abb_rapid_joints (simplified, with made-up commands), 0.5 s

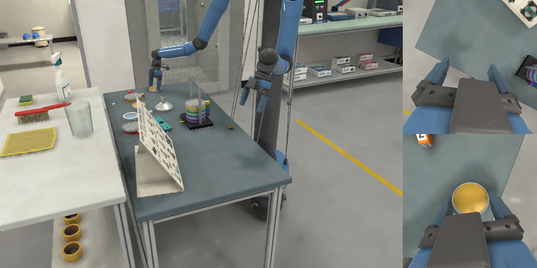R joints 65 20 59 10 -73 -60, 323 -641 20, 20 -3 -98, -12 -99 0, 85. L joints 17 9 109 11 -94 -22, 548 318 226, 43 -6 -90, -14 -99 0, 93. Torso joints 779. Base. Camera 1663 1077 822, -63 -61 -48, -68 73 -2
T_ROB_R: MoveAbsJ [64.7,20.2,59.0,9.9,-73.2,-60.2], v10, fine, tool0;
T_ROB_R: g_MoveTo 85.2;
T_ROB_L: MoveAbsJ [17.3,8.6,109.5,10.8,-94.3,-22.1], v10, fine, tool0;
T_ROB_L: g_MoveTo 93.1;
Set_torso [778.8];
Set_base [0.0,0.0,0.0];

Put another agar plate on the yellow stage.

T_ROB_R: MoveAbsJ [60.5,9.2,84.6,9.8,-87.4,-56.6], v300, fine, tool0;
T_ROB_R: g_MoveTo 82.6;
Set_base [0.0,0.1,0.0];
